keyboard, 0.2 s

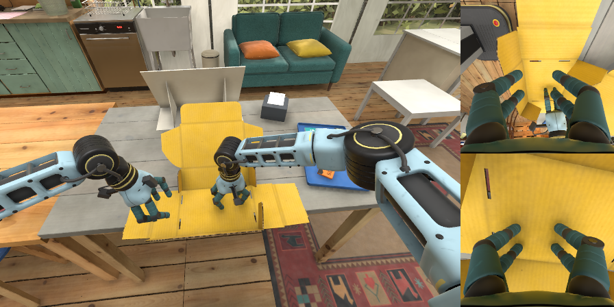R 0 593 362, 0 100 0, -97 0 -26, 50, tips 19 -33 131, 19 33 131, -19 31 131, -19 -33 131. L -187 489 279, 30 95 8, -10 -5 99, 44, tips 19 30 131, 19 -30 131, -19 -29 131, -19 31 131. Base. Head -6 46. Camera 1390, 0 72 70, 100 0 0

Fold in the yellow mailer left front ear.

L> a17 f12 s33 l7 thumb 0 6 1 index 0 -9 2 middle 0 -10 2 ring 0 8 2
